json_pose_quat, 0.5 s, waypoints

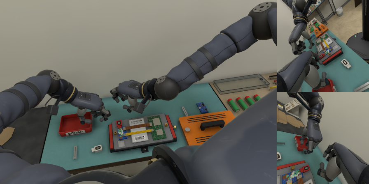R 550 90 94, 29 27 -92, 79 48 39, 9, tips 17 30 106, 18 65 108, 6 44 74, -10 40 66, -21 39 60. L 540 191 57, 0 0 -100, 21 98 0, 16, tips 17 -25 107, 17 -68 108, 6 -44 74, -10 -40 66, -22 -39 60. Base. Camera 19 194 608, 72 -24 -65, -36 -93 -6
{"right": {"position": [0.550, 0.090, 0.094], "rotation": [0.062, 0.472, 0.858, 0.193], "gripper": 0.009, "thumb": [0.017, 0.030, 0.106], "index": [0.018, 0.065, 0.108], "middle": [0.006, 0.044, 0.074], "ring": [-0.010, 0.040, 0.066], "little": [-0.021, 0.039, 0.060]}, "left": {"position": [0.540, 0.191, 0.057], "rotation": [0.000, 0.107, 0.994, -0.001], "gripper": 0.016, "thumb": [0.017, -0.025, 0.107], "index": [0.017, -0.068, 0.108], "middle": [0.006, -0.044, 0.074], "ring": [-0.010, -0.040, 0.066], "little": [-0.022, -0.039, 0.060]}, "base": [0.000, 0.000, 0.000]}

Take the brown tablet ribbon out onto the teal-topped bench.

{"right": {"position": [0.530, 0.077, 0.074], "rotation": [0.041, 0.687, 0.715, 0.123], "thumb": [0.017, 0.029, 0.106], "index": [0.017, 0.065, 0.108], "little": [-0.021, 0.039, 0.059]}, "left": {"position": [0.540, 0.191, 0.058], "gripper": 0.015, "little": [-0.021, -0.039, 0.060]}}
